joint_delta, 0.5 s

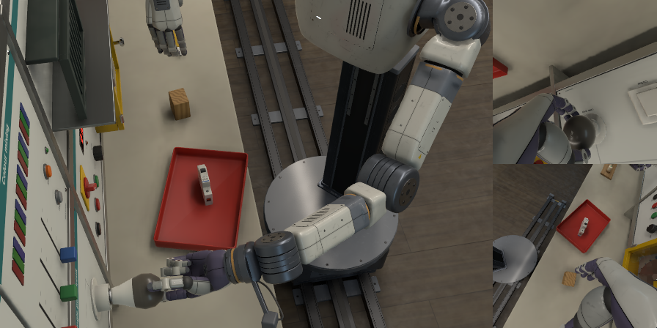R joints 4 140 -17 136 -41 44 157, 291 -327 249, -43 -19 -88, 67 59 -45, 96, tips 15 -12 123, 21 106 124, 4 106 125, -13 107 122, -28 104 102. L joints 50 7 -15 61 65 -51 152, 811 63 248, 77 -56 32, -4 45 89, 51, tips 16 -15 125, 23 -81 126, 5 -81 126, -10 -43 56, -22 -42 50. Torso joints 740. Base. Camera 1071 468 1225, -47 -36 -81, -61 79 0

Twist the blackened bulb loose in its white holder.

R501502501503500499502500 L510480561466565446644485t501482497i500514498m501513497r500501500l501501501 B500500500
